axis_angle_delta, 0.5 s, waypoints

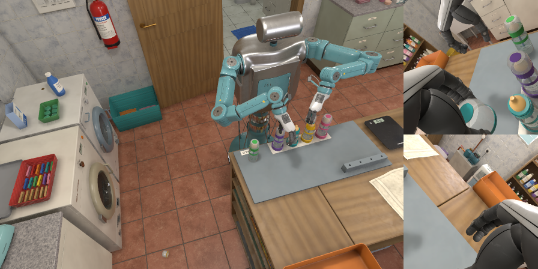R 510 -118 1084, 0 0 -100, 99 15 0, 58, tips 15 10 124, 21 83 126, 4 84 125. L 443 54 1091, 0 0 -100, -71 71 0, 41, tips 15 -18 124, 21 -74 125, 4 -75 125. Base. Camera 1177 -623 2063, -64 10 -76, 26 96 -9

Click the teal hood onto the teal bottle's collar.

right position: 0.0 0.0 0.0; gripper: 5.8; thumb: 0.0 0.0 0.0; index: 0.0 0.0 0.0; middle: 0.0 0.0 0.0
left position: -2.4 -5.3 -2.5; rotation: -0.85 0.33 -0.41 0.2; gripper: 2.7; thumb: 0.1 -1.8 -0.3; index: -0.1 1.2 -0.2; middle: 0.0 0.7 -0.2
base: 0.0 0.0 0.0
